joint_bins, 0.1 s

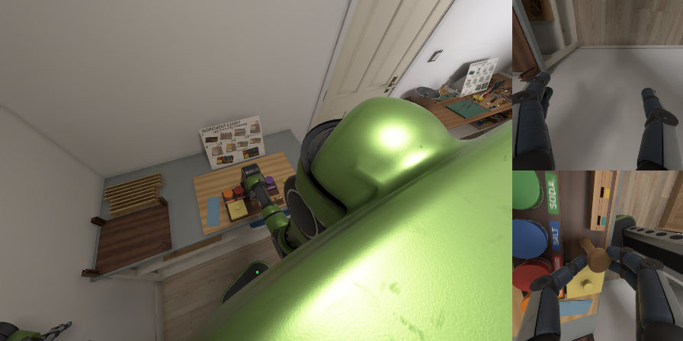R joints 21 -3 94 4 -71 170, 411 -346 133, -33 7 -94, -92 18 34, 26, tips 0 -23 145, 12 20 146, -12 21 146. L joints 35 10 95 -39 -111 -75, 407 530 243, 11 8 -99, -86 50 -6, 126, tips 0 75 145, 12 -74 147, -12 -74 147. Torso joints 835. Base. Head -45 55. Camera 84 -50 1030, 40 -40 -82, -70 -71 0

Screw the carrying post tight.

128 128 128 128 128 128 58 128 127 128 128 130 128 128 130 128 128 128 128 128 128 128 255 128 128 128 128 128 128 128 128 128 128 128 128 128 128 128
